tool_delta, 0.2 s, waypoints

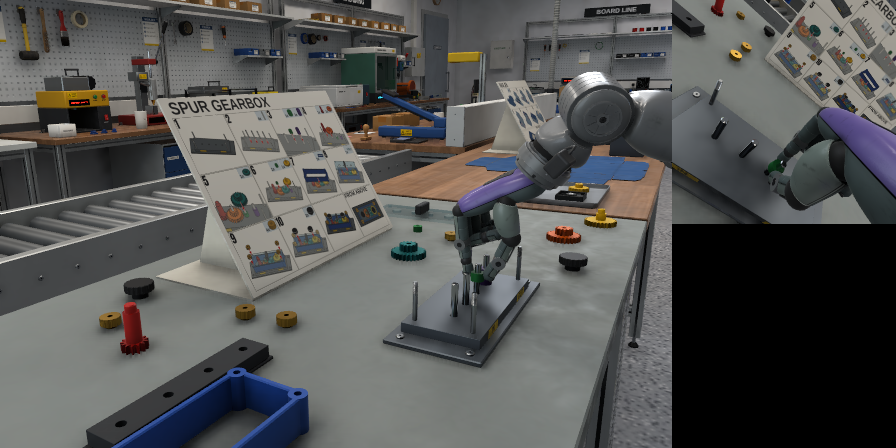R 178 236 667, -2 100 -1, -84 -1 53, 0, tips 15 37 122, 16 63 122, 7 32 70, -8 29 65, -17 31 57. Base. Camera 1137, -1 25 97, 100 2 0

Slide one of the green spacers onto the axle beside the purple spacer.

R500499505500500500501t502510496i501489497m500500500r500500499l500500501 B500500500
